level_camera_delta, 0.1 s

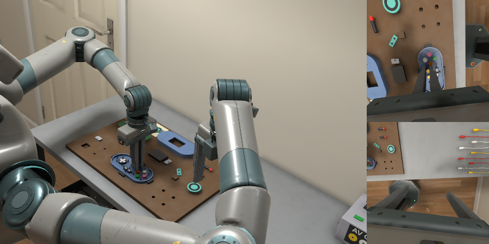R 120 667 745, 0 100 0, 59 0 -81, 128. L -97 907 1140, 0 100 0, -69 0 -73, 11. Base. Camera 945, 3 54 84, 100 -6 0

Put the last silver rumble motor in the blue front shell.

R500500500500500500500 L499501501500500500504 B500500500
